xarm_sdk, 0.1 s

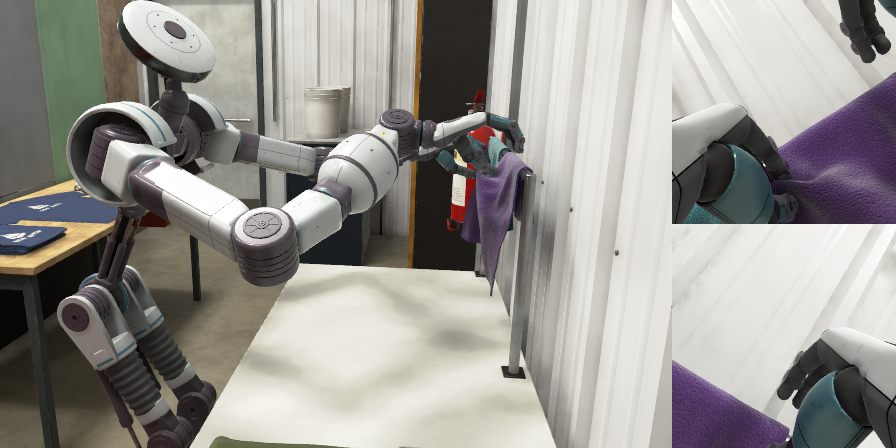R 919 -73 1294, 76 1 -64, 64 1 77, 52, tips 22 22 154, 30 94 154, 6 94 155. L 886 123 1226, 76 1 -65, -65 -1 -76, 2, tips 22 -49 151, 29 -72 154, 6 -71 153. Base. Camera 739 -1475 1502, -14 96 -26, 99 15 0
right.set_servo_cartesian([919.1, -73.3, 1294.2, 130.1, 0.0, 91.0])
right.set_gripper_position(372)
right.move_thumb(21.6, 21.7, 153.6)
right.move_index(30.0, 94.0, 154.5)
right.move_middle(5.9, 94.4, 154.5)
left.set_servo_cartesian([885.9, 123.3, 1226.3, -130.2, 0.0, -89.0])
left.set_gripper_position(17)
left.move_thumb(22.1, -48.6, 151.4)
left.move_index(29.3, -71.7, 153.7)
left.move_middle(5.6, -71.2, 153.4)
base.move(0.0, 0.0, 0.0)

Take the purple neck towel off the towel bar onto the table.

right.set_servo_cartesian([941.0, -73.5, 1278.3, 129.9, -0.1, 91.0])
right.move_thumb(21.8, 21.6, 153.6)
right.move_index(29.8, 93.3, 154.9)
right.move_middle(5.9, 93.9, 154.3)
left.set_servo_cartesian([885.9, 123.0, 1226.3, -130.2, 0.0, -89.0])
left.set_gripper_position(0)
left.move_thumb(22.1, -54.5, 149.4)
left.move_index(29.2, -65.8, 151.7)
left.move_middle(5.7, -70.1, 153.0)
